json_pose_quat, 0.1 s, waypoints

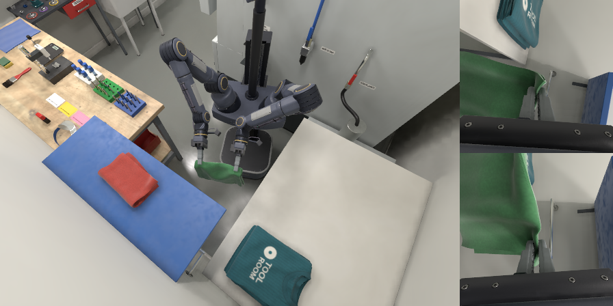R 538 -174 1109, 93 16 -33, 34 -1 94, 7. L 540 4 1110, 94 -1 -34, 34 -1 94, 5. Base. Camera 885 75 2055, -41 -11 -91, -20 98 -3
{"right": {"position": [0.538, -0.174, 1.109], "rotation": [0.357, 0.545, 0.607, 0.454], "gripper": 0.007}, "left": {"position": [0.540, 0.004, 1.110], "rotation": [0.407, 0.584, 0.574, 0.404], "gripper": 0.005}, "base": [0.000, 0.000, 0.000]}

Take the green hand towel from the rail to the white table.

{"right": {"gripper": 0.006}, "left": {"position": [0.540, 0.005, 1.110], "rotation": [0.407, 0.584, 0.575, 0.404], "gripper": 0.000}, "base": [-0.053, 0.009, 0.258]}
